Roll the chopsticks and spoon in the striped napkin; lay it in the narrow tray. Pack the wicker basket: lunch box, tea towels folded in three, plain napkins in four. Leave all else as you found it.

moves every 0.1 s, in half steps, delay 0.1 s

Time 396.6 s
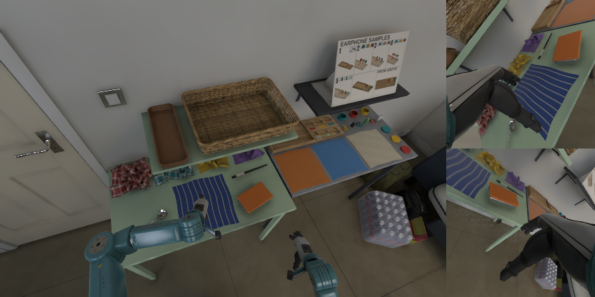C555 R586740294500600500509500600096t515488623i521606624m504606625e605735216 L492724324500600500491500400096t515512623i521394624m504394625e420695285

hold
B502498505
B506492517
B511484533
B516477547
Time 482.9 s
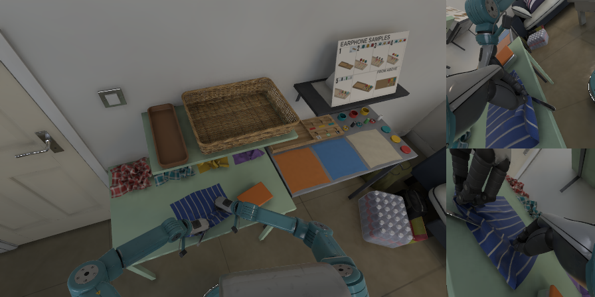C555 R511766346486598510423483561000t514545624i522552626m504551625e606723305 L491762318503600502414503449000t514457623i520444625m503448624e417690262

R502500500t501501499i499497499
R504500502498498498500t501499499i499498499m500500499
R506502504498498496500t501491500i500505500m500506500
R506502504496498496500t501494501i500503500m500503500
R506500504496498494500t501490501i500509500m500507500
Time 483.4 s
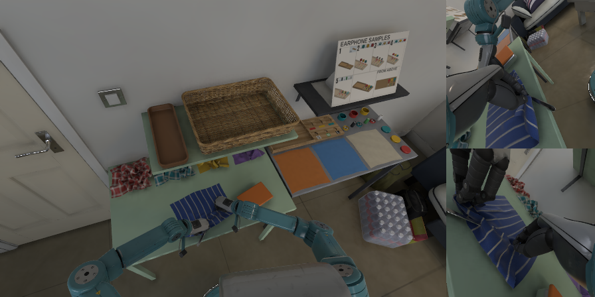C555 R512767347487599510422484560000t514543623i521553626m504553625e607722306 L491762318503600502414503449000t514457623i520444625m503448624e417690262

R508500506496498494500t500496501i500504500m500503500
R508502506496498494500t500492500i500507499m500508500
R508502506496498494500t500498500i500501499m500503500
R508502504496498494500t500493500i500506500m500507500
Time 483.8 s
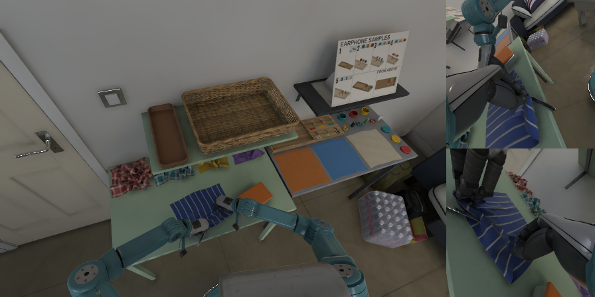C555 R513767348491599506420489559011t515534624i521560625m504559625e607721308 L491762318503600502414503449000t514457623i520444625m503448624e417690262

R508502504496498494500t500498500i500502500m500502500
R506502504496498496500t500493500i500507500m500507500
R506502504498498496500t500498500i500502500m500502500
R504504502t500493500i500507500m500507500
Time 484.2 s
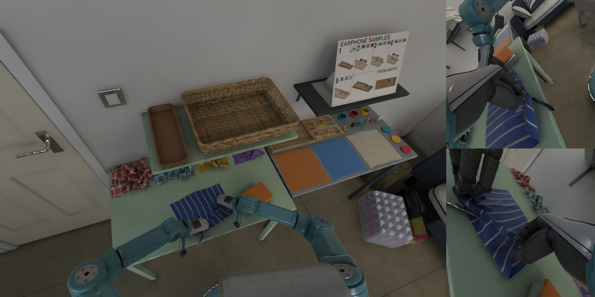C555 R515767348495600503419494558021t515529624i522565625m504565625e606719309 L491762318503600502414503449000t514457623i520444625m503448624e417690262

R502504502500498498500t500493500i500506500m500506500
R500508500
R500510500
R500514498
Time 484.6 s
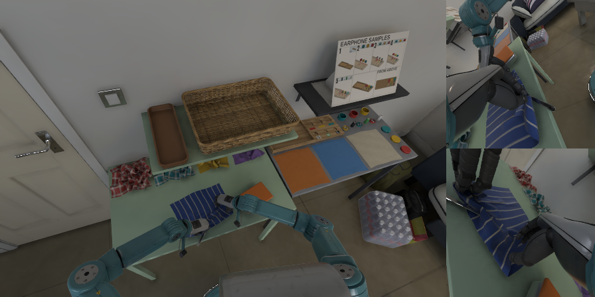C555 R516768349496600503418495557036t515521624i522572625m504572625e606719310 L491762318503600502414503449000t514457623i520444625m503448624e417690262

R500516500
R500516500
R500512500
hold
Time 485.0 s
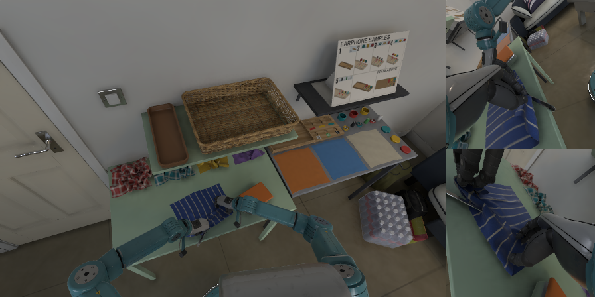C555 R516771349496600503418495557038t514520624i522573625m504573625e606720309 L491762318503600502414503449000t514457623i520444625m503448624e417690262

Rt501501500
Rt501503500i500498500m500498500
Rt501505500m500499500
Rt501502500i500499500m500498500
Rt501504500i499498500
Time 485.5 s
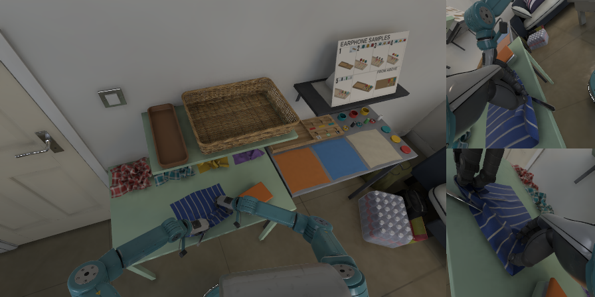C555 R516771349497600503418496557036t514521624i522571625m504572625e606720309 L491762318503600502414503449000t514457623i520444625m503448624e417690262

Rt501510498i499494499m500497499
Rt502514497i499492498m500496499
Rt502515497i500491498m500495499
Rt501512497i500493498m500495499
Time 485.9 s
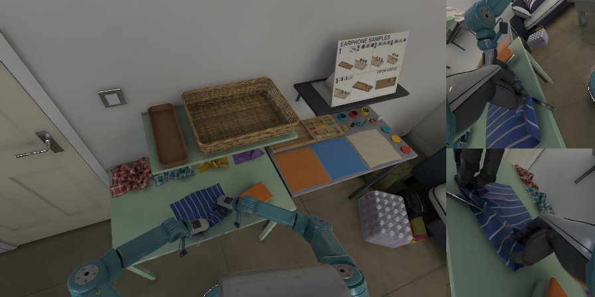C555 R516772349497600503418496557023t515529623i521566624m504569624e606720309 L491762318503600502414503449000t514457623i520444625m503448624e417690262

Rt500506499i500495500
Rt500500501i500499501m500497500
Rt500497502
hold
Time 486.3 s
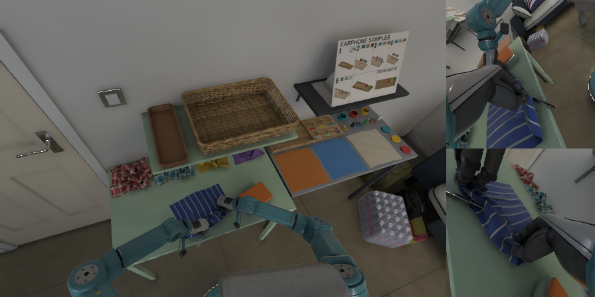C555 R516772349496600503418495557008t516539621i521559623m504564623e606720309 L491762318503600502414503449000t514457623i520444625m503448624e417690262

Rm500498500
hold
Rt500501500i500498500m500498500
Rt500507498i500494499m500496500
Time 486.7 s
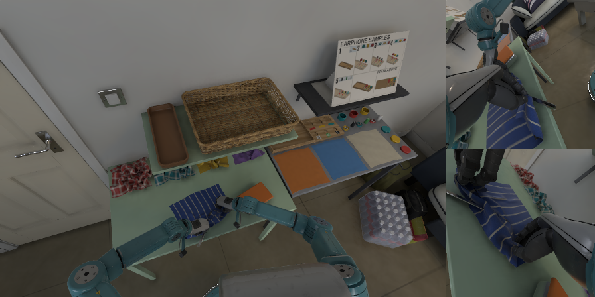C555 R516772349496600503418495557008t516538622i521560624m504562624e606720309 L491762318503600502414503449000t514457623i520444625m503448624e417690262

Rt501513496i500490497m500494499
Rt501515494i500489496m500493498
Rt501514494i499490496
Rt501515494i499489496m501496499
